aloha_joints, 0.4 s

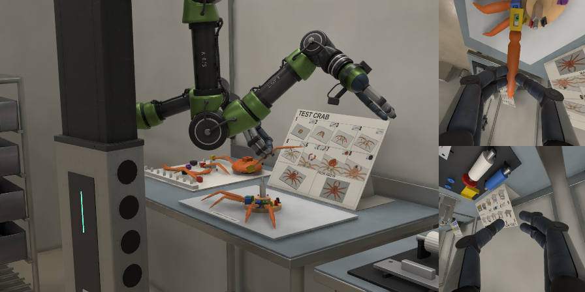R joints 50 -6 138 -40 -84 -92, 314 -603 1229, 46 -54 -71, 72 70 -6, 25, tips 0 -21 145, 12 20 147, -12 21 147. L joints -54 -6 114 -19 -64 -95, 353 -187 1074, 2 -67 -75, 97 20 -15, 10, tips 0 14 144, 12 -14 146, -12 -13 146. Torso joints 816. Base. Camera -1042 -1391 1436, 69 70 -18, 71 -71 -2
[-0.941, -0.101, 1.988, -0.330, -1.110, -1.657, 0.08, 0.000, 0.014, 0.144, 0.012, -0.014, 0.146, -0.012, -0.013, 0.146, 0.865, -0.102, 2.408, -0.697, -1.471, -1.607, 0.20, 0.000, -0.021, 0.145, 0.012, 0.020, 0.147, -0.012, 0.021, 0.147, 0.816, 0.000, 0.000, 0.000]

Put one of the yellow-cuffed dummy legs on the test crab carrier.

[-1.113, 0.165, 1.640, -0.416, -1.103, -2.083, 0.00, 0.000, -0.004, 0.136, 0.012, 0.002, 0.139, -0.012, 0.004, 0.138, 0.865, -0.102, 2.408, -0.697, -1.471, -1.608, 0.20, 0.000, -0.021, 0.145, 0.012, 0.021, 0.147, -0.012, 0.021, 0.147, 0.816, 0.000, 0.000, 0.000]
